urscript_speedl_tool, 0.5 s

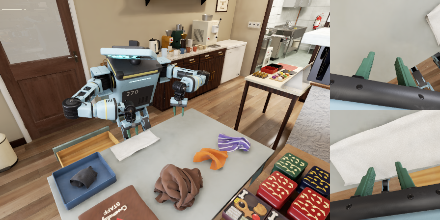R -210 764 955, 3 100 1, -82 3 -57, 44. L 99 684 1086, 2 100 -1, -98 2 22, 44. Base. Camera 1649, 0 51 86, 100 0 0

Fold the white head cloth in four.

speedl(in_tool([0.001, -0.017, 0.003, -0.03, -0.03, -0.21]), a=5) # right
rq_move(154) # right
speedl(in_tool([-0.008, -0.029, -0.007, -0.05, -0.02, -0.10]), a=5) # left
rq_move(152) # left
set_base([0.000, 0.000, 0.000])
